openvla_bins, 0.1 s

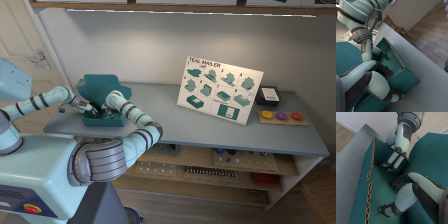R -350 24 1121, 1 70 71, -77 -45 45, 51, tips 12 7 104, 18 69 105, 4 73 105. L -447 30 1102, 2 71 70, -100 7 -4, 33, tips 12 -11 104, 18 -55 105, 4 -58 105. Base. Camera 820, -1 -71 -71

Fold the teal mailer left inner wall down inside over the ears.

128 128 128 128 128 128 169 128 128 128 128 128 128 128 128 128 127 129 128 128 128 128 73 128 121 127 128 132 127 128 130 128 128 128 128
